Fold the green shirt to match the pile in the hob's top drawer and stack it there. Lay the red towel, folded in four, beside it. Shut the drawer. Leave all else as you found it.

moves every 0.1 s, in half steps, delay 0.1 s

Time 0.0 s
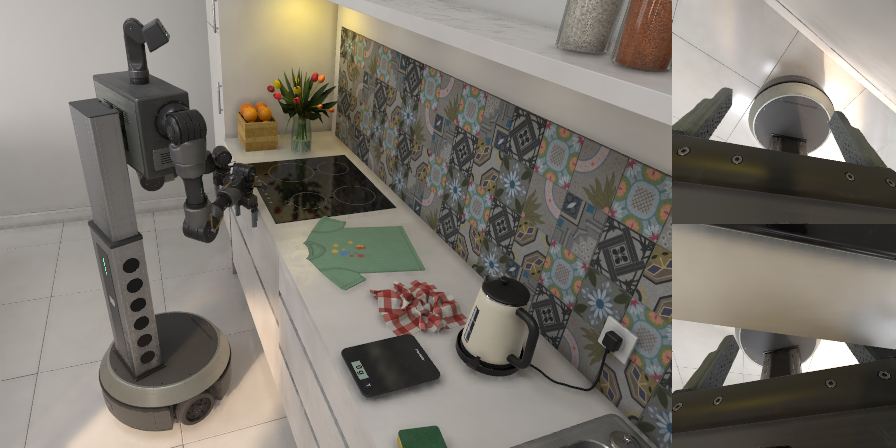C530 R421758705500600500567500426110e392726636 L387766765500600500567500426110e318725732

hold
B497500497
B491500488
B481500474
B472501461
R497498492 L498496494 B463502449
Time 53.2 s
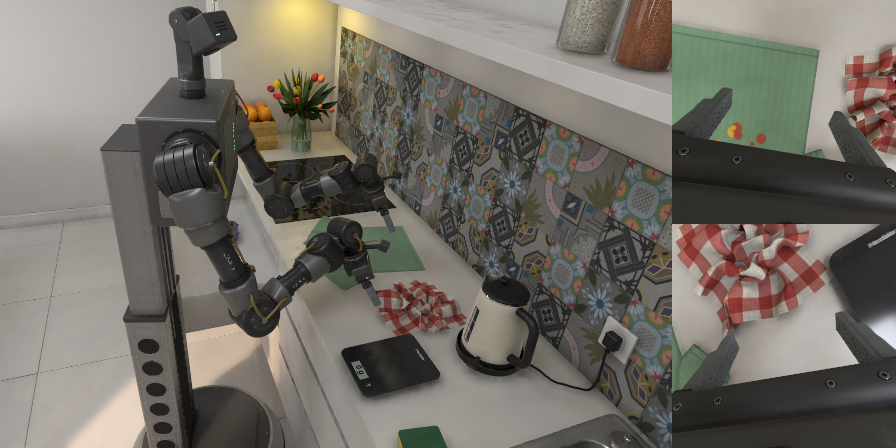C530 R539713535545589504507500400110e460694486 L556700614544590503507500400110e464688621

hold
hold
hold
R495502515501500502460 L512512498500500500460 B500500500
R483502530499498503460 L522522496500498500460
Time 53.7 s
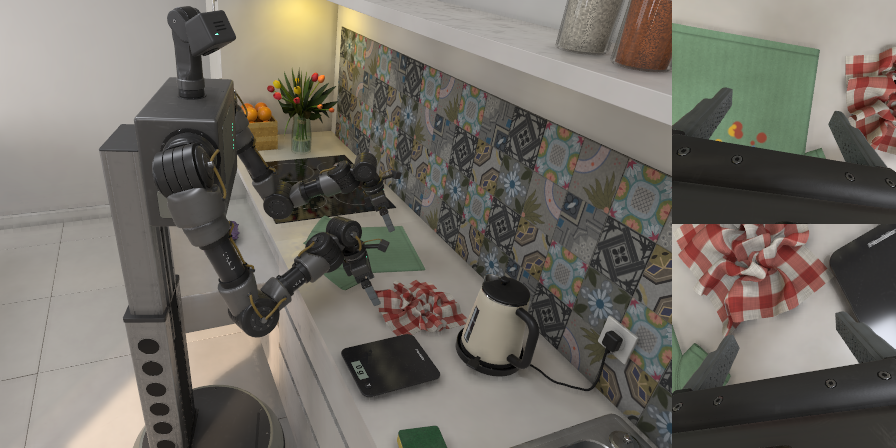C530 R538712536545589504507500400110e460694486 L555700615544590503507500400110e464688621

R471504549499496503460 L531532493500498500460
R465506560500496504460 L540538492500498500460
R463512567500496504460 L545544490500498500460
R463516567500496506467 L547546489500498500461
R465522566500496504500 L547546489501498502500
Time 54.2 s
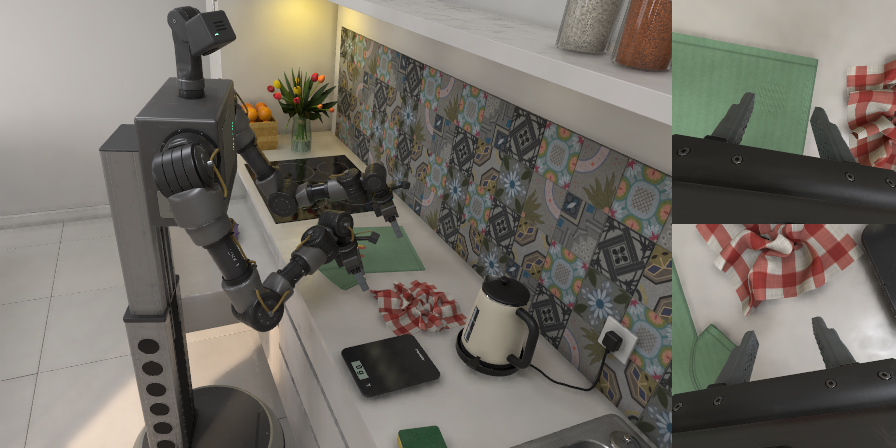C530 R531714549543590504510500400054e462694490 L564709613543590504509500400057e468686621

R465522566500496506500 L547544489
R467526567500494506500 L547546489498498501500
R469528567500494506500 L545546490
R471534566500496506500 L545544490500496500500
R473536561498498505500 L545544490
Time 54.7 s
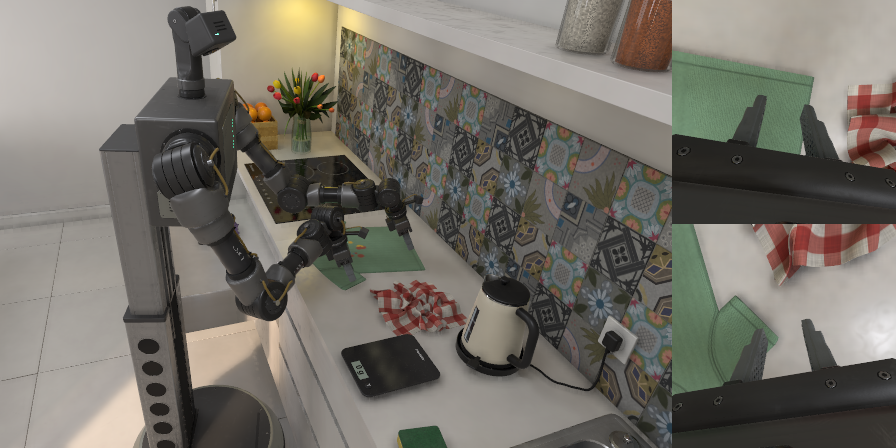C530 R523720565538592505514500401040e463693497 L576720610542591504511500401040e475680619

R478540555500498506500 L545542490500498500500
R482540545 L540538492
R485536535501500504500 L531530493500498500500
R492526524499500503500 L521522494
R497512514 L511510496
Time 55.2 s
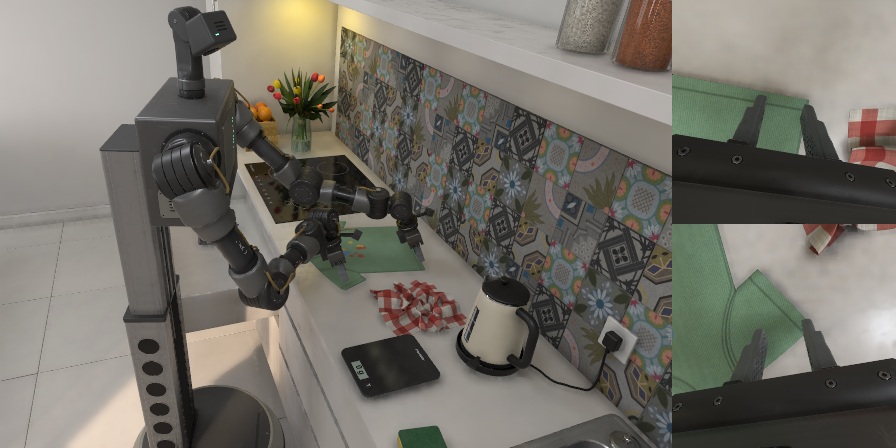C530 R519730576535594505514500401040e464691505 L585730608541591506513500401040e485671616

hold
R498500501
hold
hold
R502506499 L500506500
